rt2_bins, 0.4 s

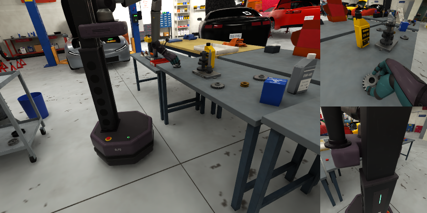R 509 195 701, 41 33 -85, 62 -78 0, 24, tips 15 20 124, 15 73 125, 6 44 74, -10 40 66, -22 39 60. Base. Camera 351 -1230 1059, -1 88 -47, 100 -3 -7

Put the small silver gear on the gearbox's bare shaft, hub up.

0 128 128 125 128 128 128 213 128 131 128 128 124 128 128 128 128 128 128 128 128 128 128 128 128 128
